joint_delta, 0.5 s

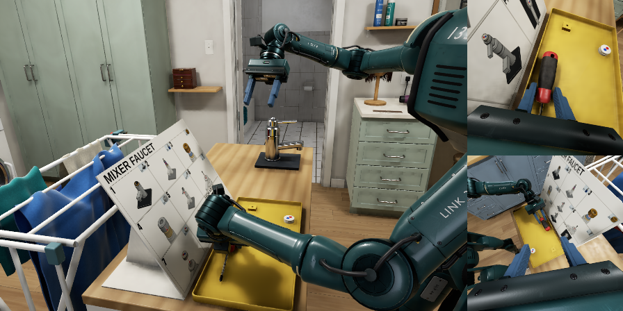R joints 68 60 -54 101 -73 77 -38, 486 -206 326, 16 62 -77, 97 -24 0, 60. L joints 35 12 -38 66 -115 70 -66, 518 22 22, 5 -64 -77, -100 -7 -1, 34. Torso joints 490. Base. Camera 332 667 508, 24 -90 -36, -97 -24 -3

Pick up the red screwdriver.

L499500500499500499499468 B500500500
